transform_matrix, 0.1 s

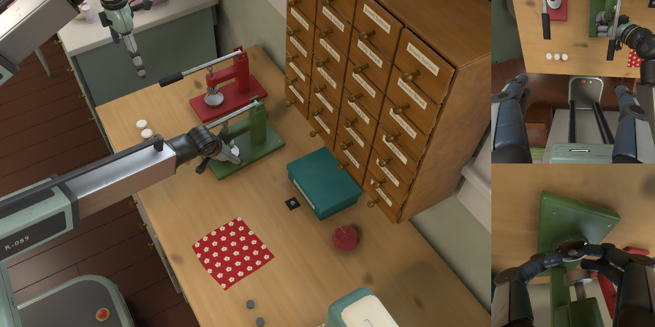R 750 74 43, 39 35 -85, -46 88 15, 25, tips 0 -23 130, 12 21 131, -12 17 130. L 587 207 395, 0 0 -100, 0 -100 0, 126, tips 0 75 145, 12 -74 147, -12 -74 147. Camera 424 -775 1204, 25 54 -80, 88 -47 -5
right matrix: -0.798 -0.460 0.389 0.750 -0.333 0.875 0.352 0.074 -0.502 0.151 -0.851 0.043; gripper: 0.025; thumb: 0.000 -0.023 0.130; index: 0.012 0.021 0.131; middle: -0.012 0.017 0.130
left matrix: 1.000 0.001 0.000 0.587 0.001 -1.000 0.000 0.207 0.000 0.000 -1.000 0.395; gripper: 0.126; thumb: 0.000 0.075 0.145; index: 0.012 -0.074 0.147; middle: -0.012 -0.074 0.147

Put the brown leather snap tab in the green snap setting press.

right matrix: -0.797 -0.459 0.391 0.764 -0.331 0.875 0.352 0.080 -0.504 0.151 -0.850 0.042; gripper: 0.010; thumb: 0.000 -0.021 0.128; index: 0.012 0.018 0.130
left matrix: 1.000 0.000 0.000 0.587 0.000 -1.000 0.001 0.207 0.000 -0.001 -1.000 0.395
